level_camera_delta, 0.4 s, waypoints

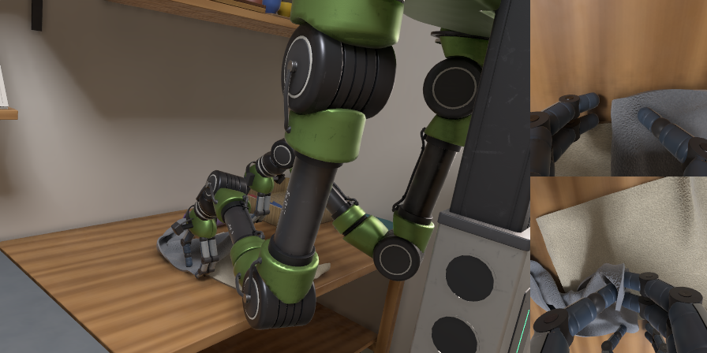R 9 408 1208, -14 98 12, 70 19 -69, 0, tips 0 -7 143, 12 9 145, -12 8 144. L -104 510 1089, -2 100 2, -68 -3 74, 38, tips 0 28 145, 12 -28 147, -12 -27 147. Base. Camera 533, 3 23 97, 99 -13 0

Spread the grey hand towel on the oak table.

R500499500501500501500t500518490i500485493m500487493 L500504500500500500501t500501500i500499500m500500500 B500500500
